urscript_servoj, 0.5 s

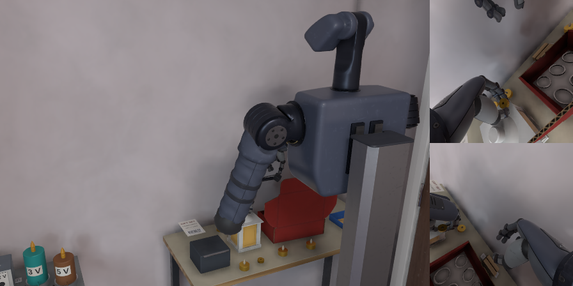R joints 72 38 -96 101 42 -52 56, 555 -85 1040, 0 0 -100, 91 42 0, 29, tips 15 25 125, 24 69 126, 6 69 125, -10 40 66, -21 39 60. L joints 13 14 -39 97 0 -65 32, 496 63 914, 0 0 -100, -98 20 0, 18, tips 15 -30 124, 24 -63 126, 6 -64 125, -10 -40 65, -21 -39 59. Torso joints 899. Camera -878 737 1721, 88 -34 -33, -36 -93 0
servoj([1.2537, 0.6559, -1.6699, 1.7688, 0.7251, -0.9003, 0.9718]) # right
rq_move(177) # right
set_thumb([0.015, 0.025, 0.125]) # right
set_index([0.024, 0.069, 0.126]) # right
set_middle([0.006, 0.069, 0.125]) # right
set_ring([-0.010, 0.040, 0.066]) # right
set_little([-0.021, 0.039, 0.060]) # right
servoj([0.2188, 0.2481, -0.6877, 1.6925, 0.0050, -1.1380, 0.5533]) # left
rq_move(206) # left
set_thumb([0.015, -0.030, 0.124]) # left
set_index([0.024, -0.063, 0.126]) # left
set_middle([0.006, -0.064, 0.125]) # left
set_ring([-0.010, -0.040, 0.065]) # left
set_little([-0.021, -0.039, 0.059]) # left
set_torso([0.899])

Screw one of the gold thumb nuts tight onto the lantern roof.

servoj([1.2536, 0.6586, -1.6699, 1.7705, 0.7252, -0.8991, 0.9714]) # right
servoj([0.4877, 0.4814, -0.9111, 1.5529, 0.8532, -0.9018, -0.3106]) # left
rq_move(252) # left
set_thumb([0.016, -0.048, 0.118]) # left
set_index([0.022, -0.052, 0.122]) # left
set_middle([0.006, -0.056, 0.121]) # left
set_ring([-0.010, -0.040, 0.060]) # left
set_little([-0.021, -0.040, 0.054]) # left
